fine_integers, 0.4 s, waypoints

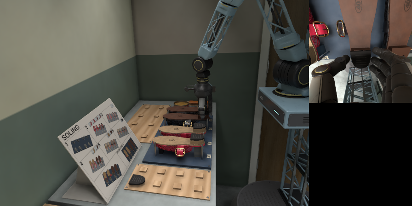R 470 -87 105, -4 -5 -100, -23 -97 5, 62, tips 0 -43 176, 30 42 178, 0 42 178, -30 40 178. Camera 593 1146 604, 12 -94 -33, -99 -10 -6
47014,-8728,10500,30717,-3544,-482,6172,0,-4349,17576,3034,4153,17832,0,4153,17828,-3034,4047,17818

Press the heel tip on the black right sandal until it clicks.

47002,-8761,11700,30780,-3362,-395,6099,0,-4319,17578,3034,4160,17829,0,4164,17823,-3034,4052,17787
